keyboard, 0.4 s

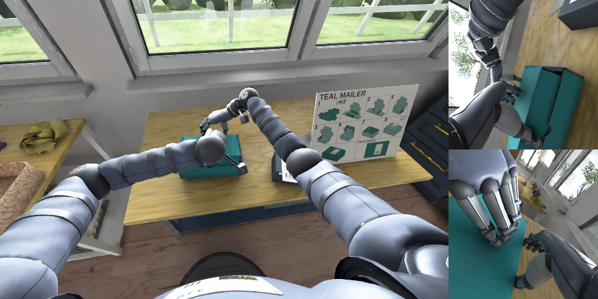R -45 515 506, -17 98 -6, -98 -17 0, 70, tips 16 5 125, 21 91 126, 4 90 125, -12 90 121, -27 91 109. L -45 477 384, -36 90 24, -44 6 -90, 96, tips 18 12 123, 17 -105 124, 4 -101 125, -12 -99 122, -27 -98 106. Base. Head -6 50. Camera 1333, 0 77 64, 100 0 0

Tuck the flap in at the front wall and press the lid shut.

R> d30 r53 w5 z3 thumb -1 0 0 index 0 -1 0 little 0 2 -1 L> a1 f9 s1 k7 j2 index 0 0 -1
